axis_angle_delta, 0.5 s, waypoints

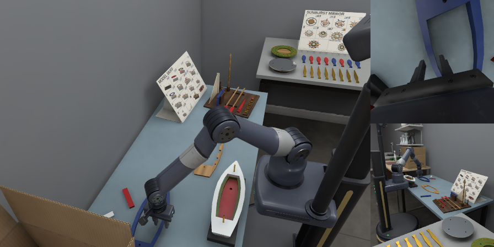R 526 296 771, 0 0 -100, 100 -6 0, 37. Base. Camera 237 832 1788, 23 -74 -64, -97 -26 -4

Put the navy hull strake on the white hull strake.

position: 0.0 0.0 -1.7; rotation: 0.73 -0.68 0.03 0.1
base: 0.0 0.0 0.0
